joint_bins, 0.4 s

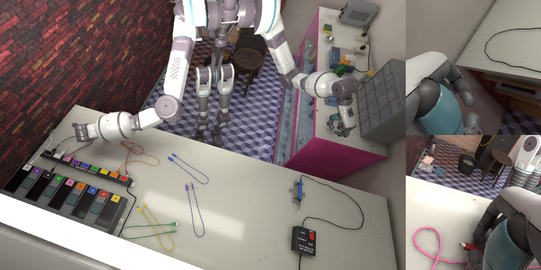R joints 71 16 104 75 -98 -100 136, 285 -746 -1, -8 -8 -99, -65 76 0, 7, tips 24 39 133, 26 77 135, 9 54 93. L joints 24 31 10 113 20 -97 18, 621 482 203, 0 1 -100, -94 -34 -1, 2, tips 24 -42 133, 27 -75 135, 9 -54 93. Torso joints 568. Base. Camera 1010 -382 1102, -48 15 -86, 22 97 5

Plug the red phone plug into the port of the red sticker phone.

127 128 129 126 129 129 129 14 128 128 128 128 128 128 128 128 128 128 128 127 128 128 128 128 5 128 128 128 128 128 128 128 128 128 128 128 128 128
